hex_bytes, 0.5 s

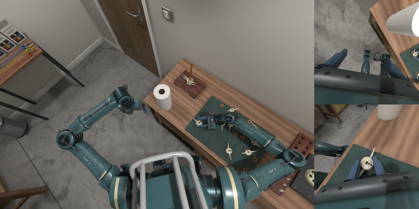R 138 997 253, -75 66 6, 8 0 100, 36. L -238 780 279, 0 100 0, 100 0 -3, 110. Base. Camera 1032, -13 92 37, 99 14 0

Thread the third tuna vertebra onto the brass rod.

9C38A863767D821966B78800800800800800800000800800800
